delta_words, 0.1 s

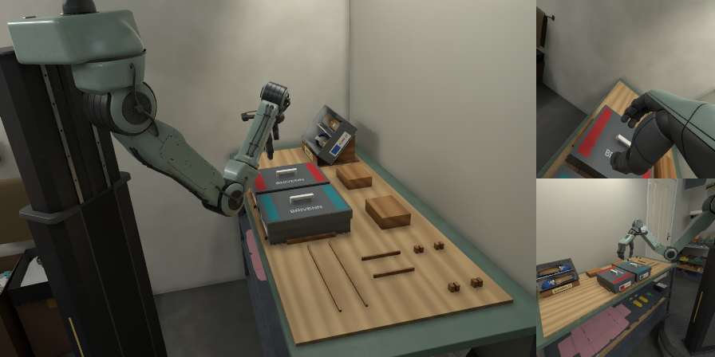R -40 524 1393, 2 100 7, -18 -6 98, 61, tips 19 16 148, 31 96 150, 9 95 150, -13 48 80. Base. Camera 767, -3 41 91, 100 7 0

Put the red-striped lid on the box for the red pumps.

R left 8 up 9 near 11 tipnear 1 tipleft 1 close 1t500500500i500500500m500500500r500501500 B500500500
